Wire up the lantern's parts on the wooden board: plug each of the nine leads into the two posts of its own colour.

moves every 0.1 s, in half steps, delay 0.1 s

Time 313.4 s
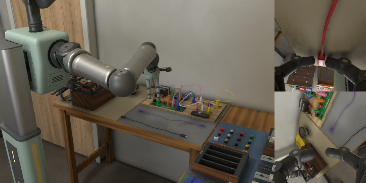C524 R515642610504571571506570429016t500482629i523602630m500516631r477602629e484598490 L367714703464584460582508444016t500518629i523397629m500484631r477397629e341602721

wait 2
L498500498t500499500m500501500
L498502498t500496500m500504500
Lt500495500m500505500
Lm500505500
Lt500496500m500505500
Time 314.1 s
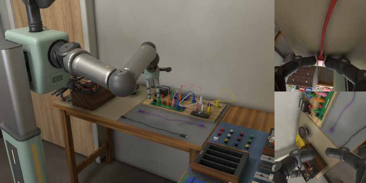C524 R515642610504571571506570429016t500482629i523602630m500516631r477602629e484598490 L367714703464584460582508444010t500515629i523397629m500487631r477397629e341602721

Lt500499499m500505497
Lt500493495i500503503m500513491r500503503
Lt500488492i500506505m500520485r500506505
Lt500487491i500508506m500521485r500508506
Lt500487492i500506505m500520487r500506505
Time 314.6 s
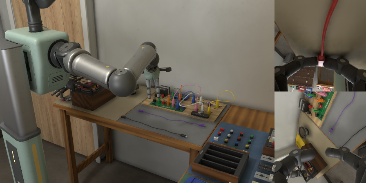C524 R515642610504571571506570429016t500482629i523602630m500516631r477602629e484598490 L367714703464584460582508444007t500514628i523403634m500489630r477403634e341602721

L498498500i500506505r500506505
L501486506503502495500t500491495i500507505m500515491r500507505
L504470511508502488500t500493497m500512494
L510446521514502479500t500494497i500504503m500510495
L513428528521504472500i500505503r500504502
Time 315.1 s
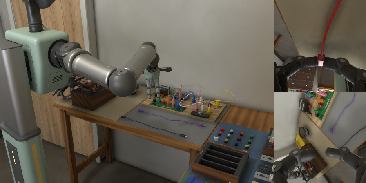C524 R515643611504571571506570429016t500482629i523602630m500516631r477602629e484598490 L369708706471589465582505443007t500514628i523411640m500490630r477411640e333597721

L516418532526506467500i500504502r500504503
L518418531528506466500i500501501r500505503
L520414533527506471500i500502501r500503502
L523412535524506473500r500499499
L525412534520506476500t500493496i500501500m500512494r500499499
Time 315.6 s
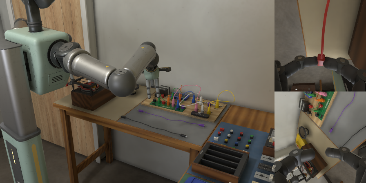C524 R515642610504571571506570429016t500482629i523602630m500516631r477602629e484598490 L375686716498599490578495438007t500514628i523416643m500490630r477416643e309587716

L525410536520504478500t500494496i500501500m500510494e454478480
L525412536521504480500i500502501r500502501e462478482
L527410538520504478500i500504502r500503501e466482482
L525410536519504480500
L525410536519504480500r500503501
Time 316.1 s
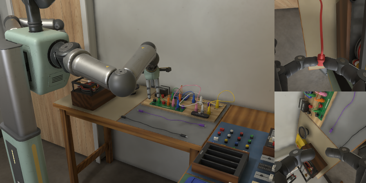C524 R515642610504571571506570429016t500482629i523602630m500516631r477602629e485598490 L383661726518598508574492434007t500514628i523419644m500490630r477418643e299582711

L527410536521504480500i500502501r500504502
L527410538521504480500
L527412536521504480500
L527410538521504480500
L527410538521504480500
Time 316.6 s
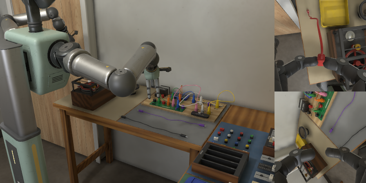C524 R515642610504571571506570429016t500482629i523602630m500516631r477602629e485598490 L392637737536590525570491429007t500514628i523421645m500490630r477422645e294580708

L527410538521504480500
L527410538523504480500e495484493
L527410536523504482500e495484495
L527410536523504482500
L527412536523502480500
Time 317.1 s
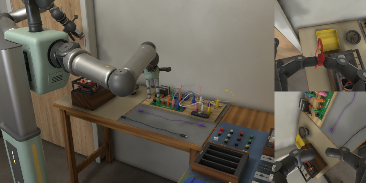C524 R515642610504571571506570429016t500482629i523602630m500516631r477602629e485598490 L400612748553575540566494425007t500514628i523421645m500490630r477422645e293577706

L527412536523502480500
L527412538523502482500
L527412538523502482500
L525414536523502480500
L524420532521502482500t500493496m500511494
